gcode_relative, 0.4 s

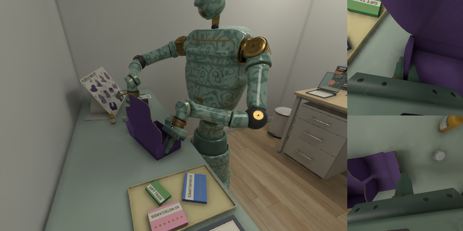R 486 -203 866, 9 4 -99, -2 -100 -5, 0. L 515 127 834, 57 -1 -82, -2 -100 -1, 9. Base. Camera 865 596 1314, -57 -67 -46, -76 65 -1

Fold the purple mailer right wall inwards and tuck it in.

T1 G91 G1 X0.9 Y31.2 Z-4.0 A10.1 B-0.3 C-0.2 S0.4
T2 G91 G1 X0.0 Y0.0 Z0.0 A0.0 B0.0 C0.0 S0.4
